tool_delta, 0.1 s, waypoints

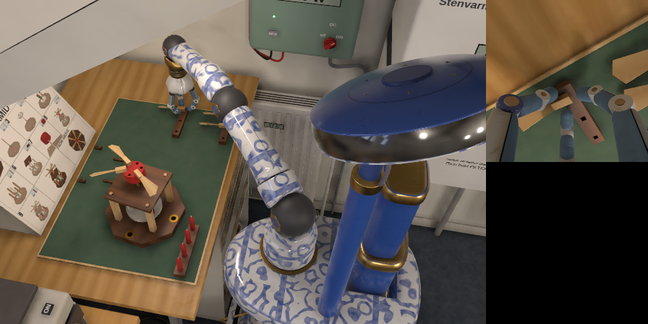R -205 1216 1263, 1 100 0, 33 0 -94, 29, tips 0 -22 147, 20 11 147, -20 11 147. Base. Camera 2062, 0 77 64, 100 0 0

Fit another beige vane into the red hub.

R500500503500500500501i500500500m500500500 B500500500
